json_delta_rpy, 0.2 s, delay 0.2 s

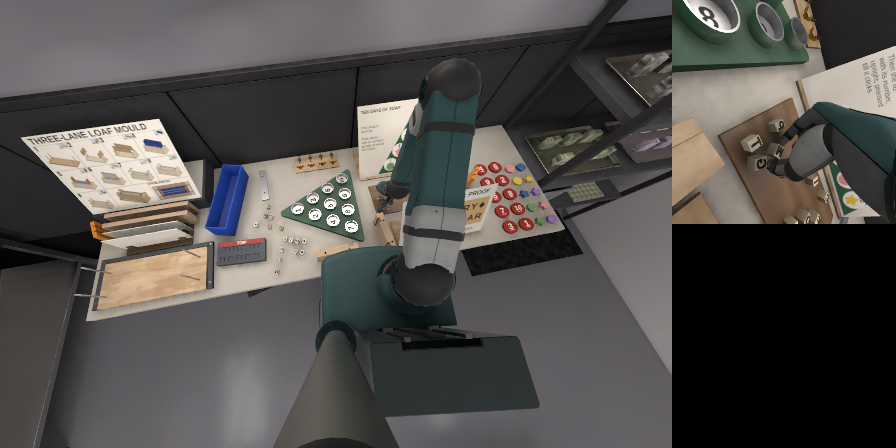R 450 -76 30, -8 -39 -92, 89 39 -25, 14, tips 15 26 124, 15 67 125, 6 44 74. Base. Head -3 68. Camera -3 170 893, 37 -2 -93, -5 -100 0

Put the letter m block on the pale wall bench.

{"arm": {"grip": 0.16, "thumb": {"thumb_x": -0.5, "thumb_y": -4.6, "thumb_z": 1.5}, "index": {"index_x": -0.5, "index_y": 4.9, "index_z": 1.4}, "middle": {"middle_x": 0.0, "middle_y": 0.0, "middle_z": 1.6}}}
